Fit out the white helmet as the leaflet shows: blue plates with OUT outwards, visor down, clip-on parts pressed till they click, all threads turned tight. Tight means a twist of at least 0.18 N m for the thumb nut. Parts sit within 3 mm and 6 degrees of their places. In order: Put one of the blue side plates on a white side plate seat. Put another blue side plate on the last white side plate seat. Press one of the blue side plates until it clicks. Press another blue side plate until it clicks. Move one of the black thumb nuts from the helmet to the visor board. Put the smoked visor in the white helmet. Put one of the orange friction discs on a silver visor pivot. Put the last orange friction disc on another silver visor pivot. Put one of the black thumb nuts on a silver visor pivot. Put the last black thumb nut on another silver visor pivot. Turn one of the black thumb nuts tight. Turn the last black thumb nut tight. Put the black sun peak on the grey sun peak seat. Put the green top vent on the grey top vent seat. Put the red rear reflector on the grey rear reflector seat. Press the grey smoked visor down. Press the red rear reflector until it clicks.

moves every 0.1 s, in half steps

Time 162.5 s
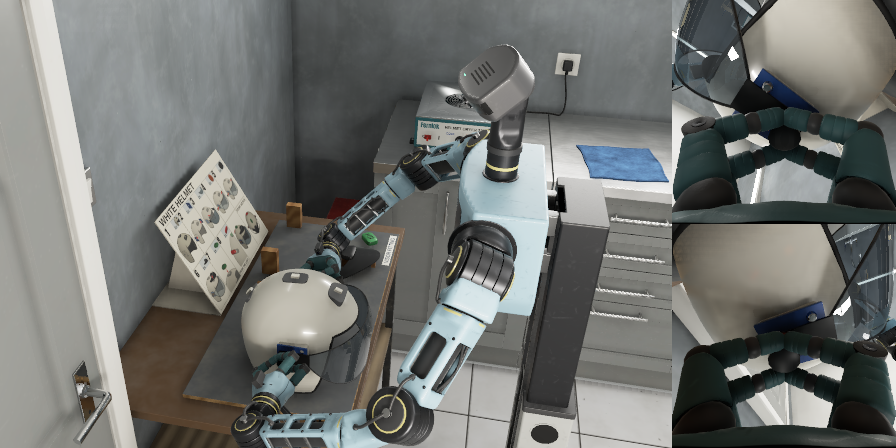C531 R490764608479500402593467481000t519494608i519506608m481506608r481494608e558714670 L476764544522501598422560517000t519506608i519494608m481495607r481507608e530731471

R504498501467500356500 L503498499535500643500
R504498501467500356500 L503498499535500643500
R504498501467500356500 L501498498534500645500
R502498501469500357500e477482498 L503498499533500644500
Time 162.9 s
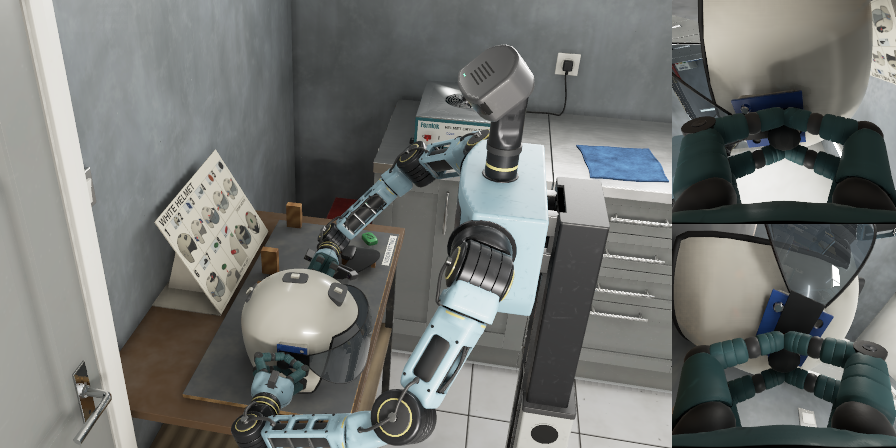C531 R490764608479500402531405493000t519494608i519506608m481506608r481494608e556711670 L476764544522500598406474521000t519506608i519494608m481495607r481507608e532733473

R502498501469500357500 L503498499533500644500
R502498501467500356500 L503498499534500645500
R504498501467500356500 L503498499534500645500
R504498501467500356500 L503498499534500645500
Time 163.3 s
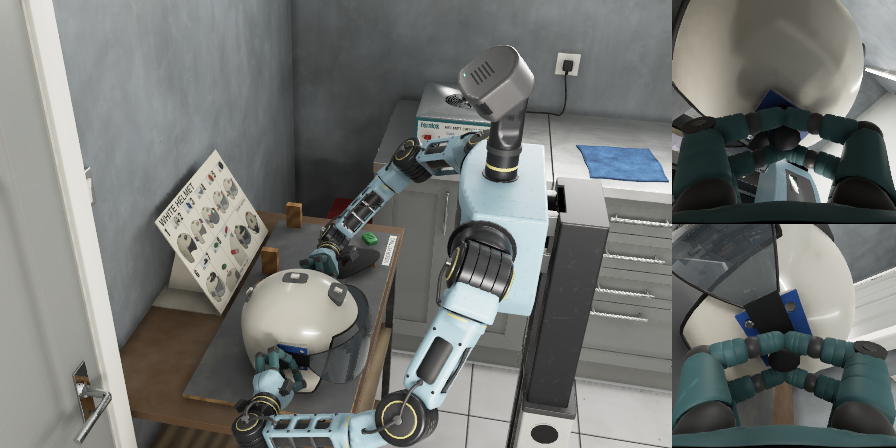C531 R490764608479500402455411509000t519494608i519506608m481506608r481494608e554709670 L476764544522501598453412511000t519506608i519494608m481495607r481507608e533735476

R504498501467500356500e477482494 L503498499534500645500
R504498499467500356500 L503498499534500645500
R502498501467500356500 L503498499533502644500
R503498499467500356500 L503498499533500642500
